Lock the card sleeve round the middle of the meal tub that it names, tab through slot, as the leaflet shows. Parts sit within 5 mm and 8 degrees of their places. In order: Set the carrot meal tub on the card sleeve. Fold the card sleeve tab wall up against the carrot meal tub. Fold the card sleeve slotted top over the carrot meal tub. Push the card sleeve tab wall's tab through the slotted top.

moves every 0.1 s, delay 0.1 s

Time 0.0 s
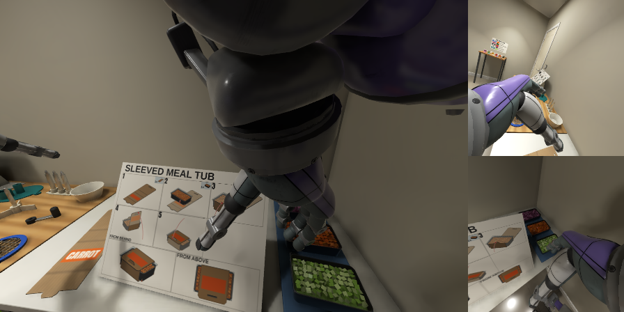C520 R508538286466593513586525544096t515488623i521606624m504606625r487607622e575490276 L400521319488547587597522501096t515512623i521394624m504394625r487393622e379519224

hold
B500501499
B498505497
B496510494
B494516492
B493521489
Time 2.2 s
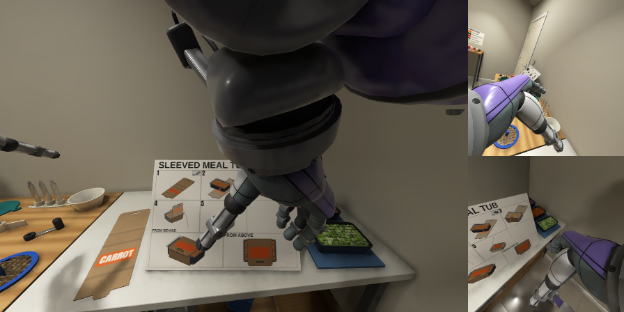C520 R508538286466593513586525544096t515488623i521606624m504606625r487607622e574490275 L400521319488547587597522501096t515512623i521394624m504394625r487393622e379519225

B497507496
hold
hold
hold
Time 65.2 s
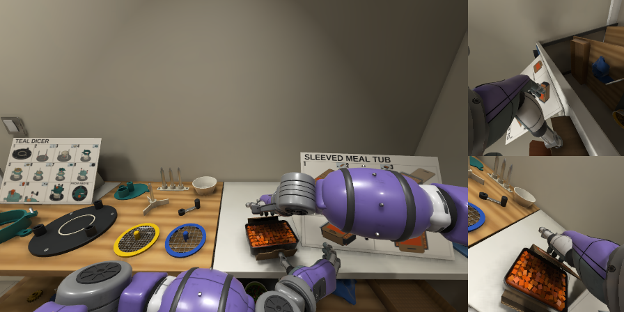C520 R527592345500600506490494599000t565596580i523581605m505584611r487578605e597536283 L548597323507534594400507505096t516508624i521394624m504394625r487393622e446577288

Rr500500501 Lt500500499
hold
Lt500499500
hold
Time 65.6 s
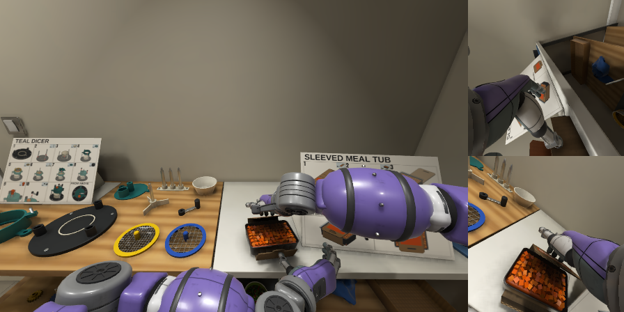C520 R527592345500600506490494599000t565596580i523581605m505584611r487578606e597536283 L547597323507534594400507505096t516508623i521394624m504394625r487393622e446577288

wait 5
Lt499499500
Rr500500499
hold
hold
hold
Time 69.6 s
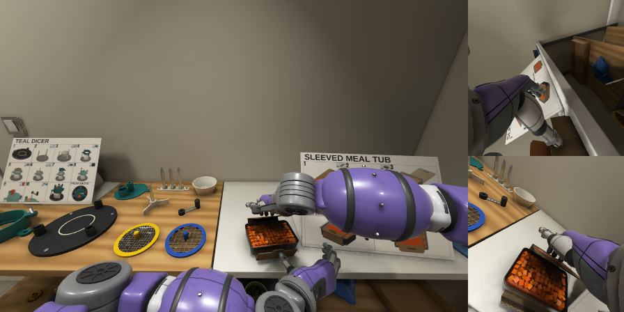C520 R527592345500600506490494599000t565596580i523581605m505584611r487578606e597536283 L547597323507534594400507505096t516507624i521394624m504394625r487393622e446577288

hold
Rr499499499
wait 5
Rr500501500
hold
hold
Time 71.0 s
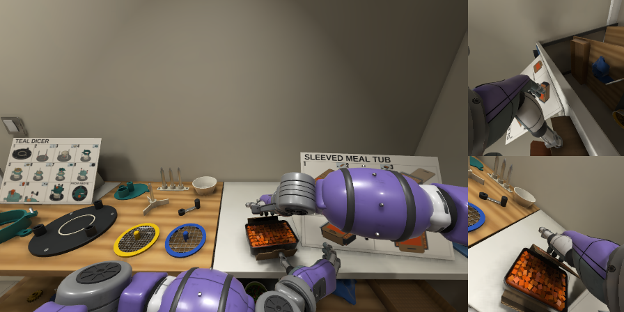C520 R527592345500600506490494599000t565596580i523581605m505584611r487579606e597536283 L548597323507534594400507505096t516508623i521394624m504394625r487393622e446577288

R501502490 L499499502
R502502488 L499499503e498495503
R502503488 L499500503
R501503488m500499499 L499500504
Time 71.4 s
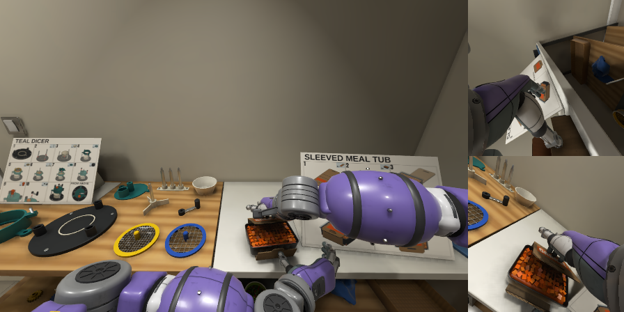C520 R527592342499600506490494599000t565596580i523581605m505585612r487578606e599537282 L547597324507534594400507505096t516508623i521394624m504394625r487393622e446576288

R501504488 L499500504
R501504489m500498499e503498497 L499499505t499500500
R502505491 L499499505
R501504493m500499500 L499500505
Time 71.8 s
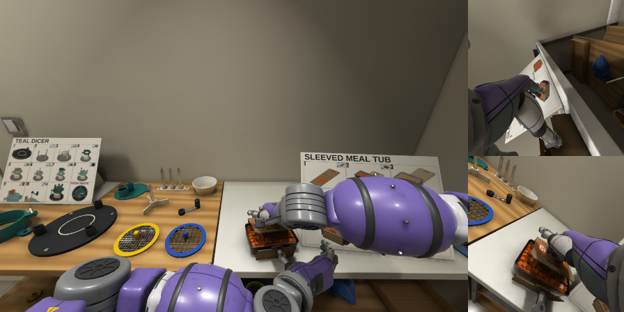C520 R528594337500600506490494599000t565596580i523581605m505584611r487578606e600537281 L547597325507534594400507505096t515507623i521394624m504394625r487393622e445575288

R501504495
R500501497m500499501 L500501502
R500501499
hold
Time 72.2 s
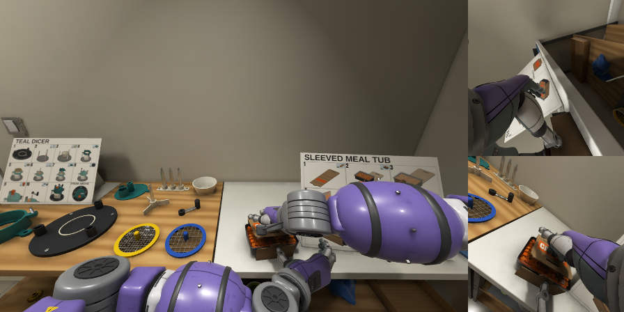C520 R528595335500600506490494599000t565596580i523581605m505584611r487578606e601538280 L547597327507534594400507505096t514507623i521394624m504394625r487393622e445575289

Lt501500500
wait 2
Lt501500500
Lt502500500
hold
Rm500499501
hold
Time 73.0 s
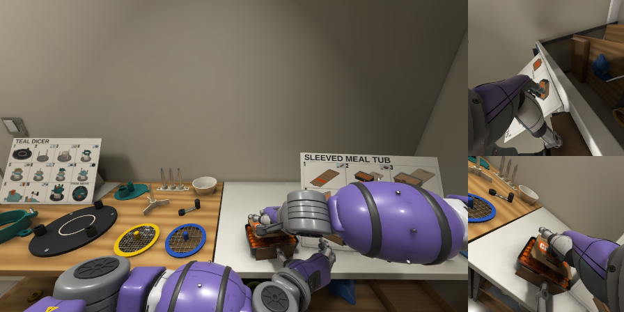C520 R528595335500600506490494599000t565596580i523581605m505584611r487578606e601538280 L547597327507534594400507505096t516508623i521394624m504394625r487393622e445575289

hold
hold
hold
hold
hold
hold
hold
Lt499500500
hold
hold
hold
hold
hold
hold
hold
hold
Rm501499501
hold
hold
hold
hold
Lt499500500
Rm499500500
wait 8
Rm501499501 Lt498500500
hold
hold
hold
Lt499500500
Rm500500501
hold
hold
hold
hold
hold
Rm499500500
hold
hold
hold
hold
Rm500500501
hold
hold
Rm501500501
hold
Lt499500500
Lt500500499
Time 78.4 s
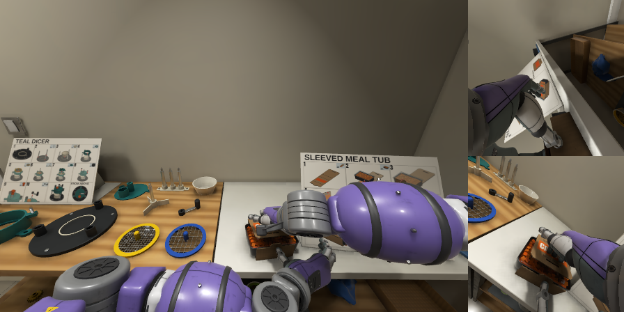C520 R528595335500600506490494599000t565596580i523581605m505584611r487578606e601538280 L547597327507534594400507505096t515508623i521394624m504394625r487393622e445575289

Lt500500499
Lt499500500
Rm500499501 Lt500500501
hold
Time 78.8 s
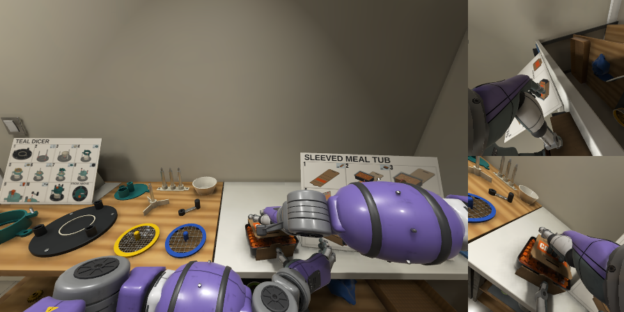C520 R528595335500600506490494599000t565596580i523581605m505584611r487578606e601538280 L547597327507534594400507505096t515508623i521394624m504394625r487393622e445575289

hold
hold
hold
hold
hold
Rm499500501
hold
hold
Rm500500501
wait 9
Rm501501500
hold
hold
R499498512m500500501
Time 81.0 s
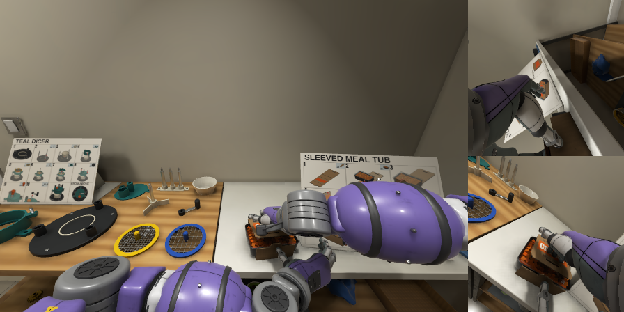C520 R528595335500600506490494599000t565596580i523581605m505584611r487578606e601538280 L547597327507534594400507505096t516508624i521394624m504394625r487393622e445575289

R497495523
R497496530
R499500529
R501505527
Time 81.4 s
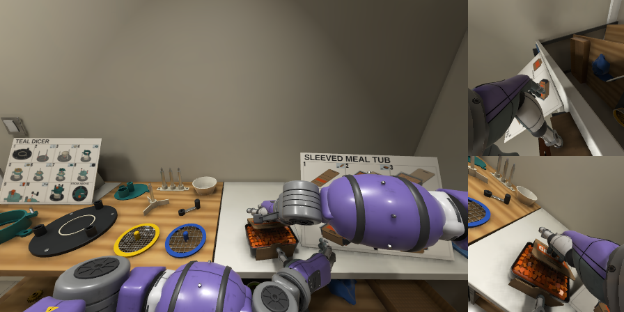C520 R528594344500600506490494599000t565596580i523581605m505584612r487578606e597537283 L547597327507534594400507505096t516508624i521394624m504394625r487393622e445575288

R502507522
R501505513m500500499
hold
R500501500
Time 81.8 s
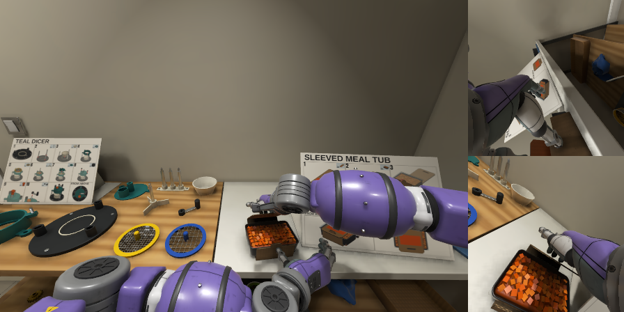C520 R528596351500600506490494599000t565596580i523581605m505584611r487578606e595538285 L547597327507534594400507505096t516508624i521394624m504394625r487393622e445575288

hold
hold
hold
hold
Ri499496502
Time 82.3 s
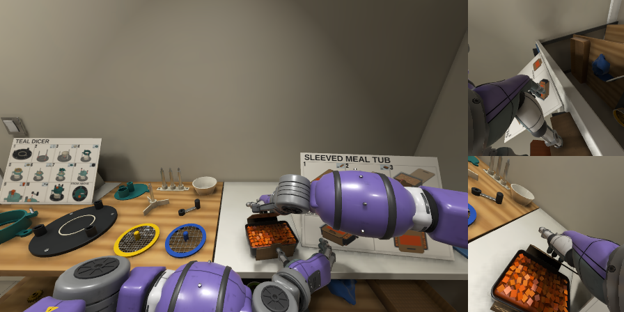C520 R528596351500600506490494599000t565596580i523581605m505584611r487578606e595539285 L547597327507534594400507505096t516508624i521394624m504394625r487393622e445575289

hold
Ri499496502
Ri499496502
Ri499496502
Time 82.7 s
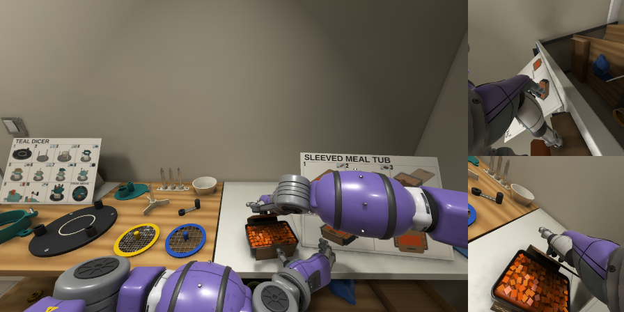C520 R528596351500600506490494599000t565596580i522577608m505584611r487578606e595539285 L547597327507534594400507505096t516508624i521394624m504394625r487393622e445575289

Ri499496502
Ri499496502
Ri500496502
Ri500496502
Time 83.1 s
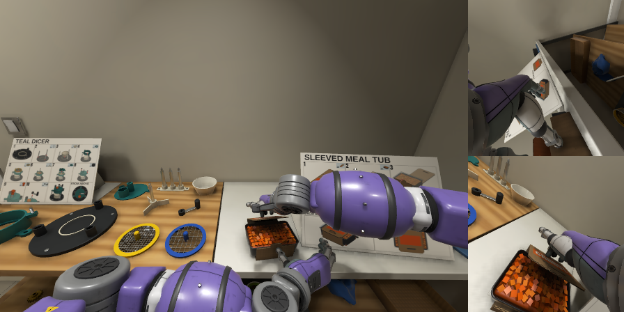C520 R528596351500600506490494599000t565596580i520572611m505584611r487578606e595539285 L547597327507534594400507505096t516508624i521394624m504394625r487393622e445575289

Ri501496502
Ri501495502
Ri501495502
Ri500495501
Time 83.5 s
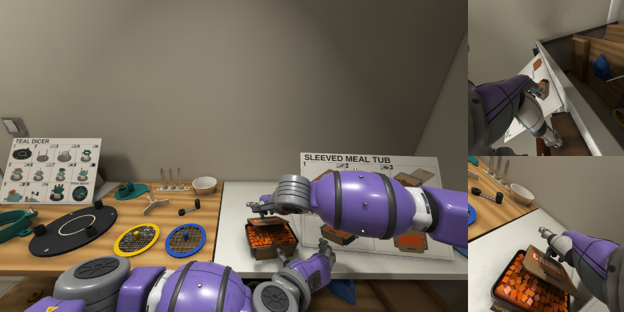C520 R528596351500600506490494599000t565596580i521568613m505584611r487578606e595539285 L547597327507534594400507505096t516508624i521394624m504394625r487393622e445575289

Ri499495501
Ri499495501 Lt499500499
Ri498495501
Ri499498501 Lt499500500
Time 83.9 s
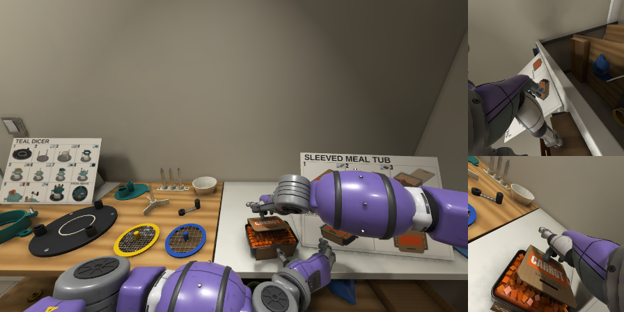C520 R528596351500600506490494599000t565596580i521562615m505584611r487578606e595539285 L547597327507534594400507505096t516508623i521394624m504394625r487393622e445575289

Ri499503502 Lt499500500
Ri500509503
Ri501509503
Ri502509503
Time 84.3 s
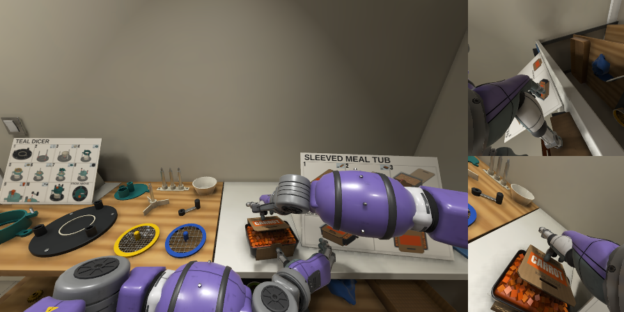C520 R528596351500600506490494599000t565596580i520567617m505584611r487578606e595539285 L547597327507534594400507505096t516508623i521394624m504394625r487393622e445575289

Ri503508502
Ri503506502
Ri501502502
Ri499496501
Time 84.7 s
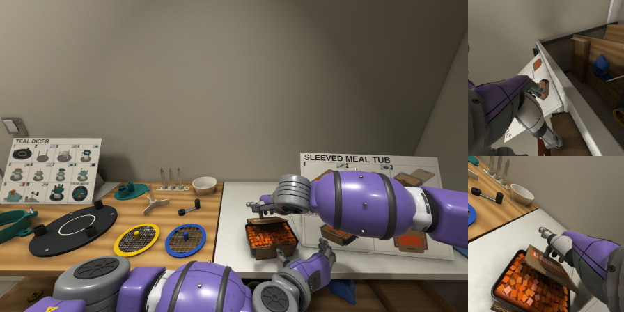C520 R528596351500600506490494599000t565596580i523576620m505584611r487578606e595539285 L547597327507534594400507505096t516508623i521394624m504394625r487393622e445575289

Ri496496501
Ri497495501
Ri497495501
Ri498497501
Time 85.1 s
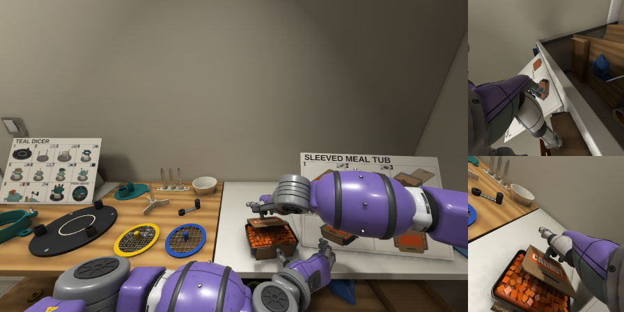C520 R528596351500600506490494599000t565596580i519572622m505584611r487578606e595539285 L547597327507534594400507505096t516508623i521394624m504394625r487393622e445575289

Ri499500501
R500501500500501500500i501505502
Ri503510501
Ri504511501
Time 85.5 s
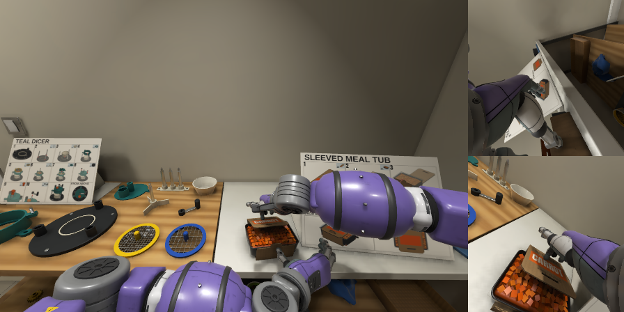C520 R528596351499600506491494599000t565596580i519574624m505584611r487578606e595539285 L547597327507534594400507505096t515508623i521394624m504394625r487393622e445575289

Ri505511501
hold
Ri500503501
Ri496498501
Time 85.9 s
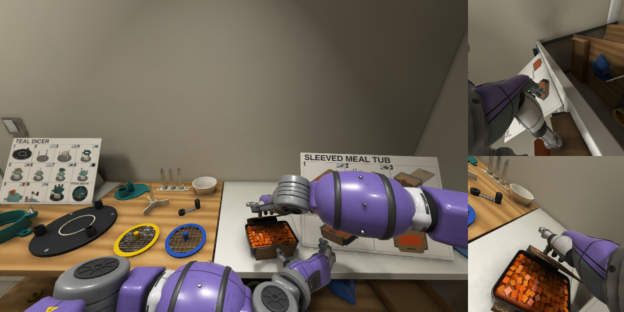C520 R528596351499600506491494599000t565596580i524588625m505584611r487578606e595539285 L547597327507534594400507505096t516508623i521394624m504394625r487393622e445575289

Ri495496501
Ri495495501
Ri496495501
hold
